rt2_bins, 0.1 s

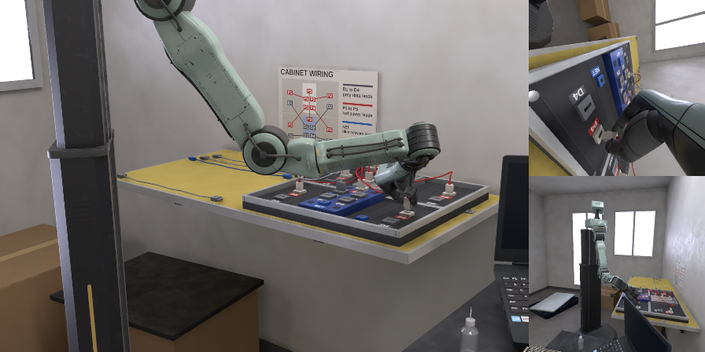R 654 21 70, 55 42 -72, -62 79 -2, 6, tips 21 38 149, 21 71 150, 9 54 75, -14 51 68. Base. Camera 61 -1481 531, 15 96 -24, 99 -16 -2

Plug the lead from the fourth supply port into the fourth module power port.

0 128 128 127 130 129 130 255 128 128 128 128 128 128 128 128 128 128 128 128 128 128 128
